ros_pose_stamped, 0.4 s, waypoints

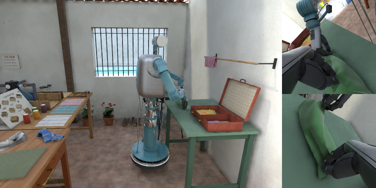R 370 -60 20, 0 0 -100, 77 64 0, 0, tips 16 48 123, 25 51 125, 6 47 125. L 378 104 96, 0 0 -100, 0 100 0, 0, tips 15 -35 125, 20 -49 125, 5 -48 125. Base. Camera -273 -1755 682, 9 96 -27, 100 -9 0
right_pose: {position: {x: 0.3702, y: -0.0600, z: 0.0199}, orientation: {x: 0.423, y: 0.906, z: 0.001, w: 0.002}}
right_gripper: {position: 0.0000}
right_thumb: {thumb_x: 0.0161, thumb_y: 0.0482, thumb_z: 0.1229}
right_index: {index_x: 0.0248, index_y: 0.0511, index_z: 0.1248}
right_middle: {middle_x: 0.0062, middle_y: 0.0474, middle_z: 0.1245}
left_pose: {position: {x: 0.3777, y: 0.1039, z: 0.0957}, orientation: {x: -0.002, y: -1.000, z: 0.000, w: 0.001}}
left_gripper: {position: 0.0000}
left_thumb: {thumb_x: 0.0148, thumb_y: -0.0355, thumb_z: 0.1249}
left_index: {index_x: 0.0200, index_y: -0.0495, index_z: 0.1248}
left_middle: {middle_x: 0.0047, middle_y: -0.0482, middle_z: 0.1252}
base: {forward: 0.0000, left: 0.0000, turn_left: 0.000}

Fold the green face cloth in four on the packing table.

right_pose: {position: {x: 0.3701, y: -0.0602, z: 0.0186}, orientation: {x: 0.423, y: 0.906, z: 0.001, w: 0.002}}
right_thumb: {thumb_x: 0.0181, thumb_y: 0.0696, thumb_z: 0.1113}
right_index: {index_x: 0.0192, index_y: 0.0364, index_z: 0.1177}
right_middle: {middle_x: 0.0051, middle_y: 0.0400, middle_z: 0.1202}
left_pose: {position: {x: 0.4053, y: 0.1060, z: 0.0786}, orientation: {x: -0.001, y: -1.000, z: 0.000, w: 0.001}}
left_thumb: {thumb_x: 0.0187, thumb_y: -0.0661, thumb_z: 0.1114}
left_index: {index_x: 0.0192, index_y: -0.0338, index_z: 0.1169}
left_middle: {middle_x: 0.0052, middle_y: -0.0388, middle_z: 0.1196}
base: {forward: 0.0000, left: -0.0001, turn_left: 0.000}
